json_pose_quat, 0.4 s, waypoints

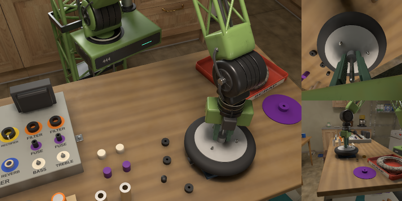R 805 -46 69, 0 0 -100, 66 75 0, 24. Base. Camera 1106 -507 769, -55 40 -73, 58 81 0
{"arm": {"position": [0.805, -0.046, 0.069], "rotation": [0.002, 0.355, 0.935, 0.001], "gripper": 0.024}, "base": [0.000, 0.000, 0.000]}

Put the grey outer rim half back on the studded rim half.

{"arm": {"position": [0.805, -0.046, 0.062], "rotation": [0.000, 0.356, 0.935, 0.000], "gripper": 0.000}}
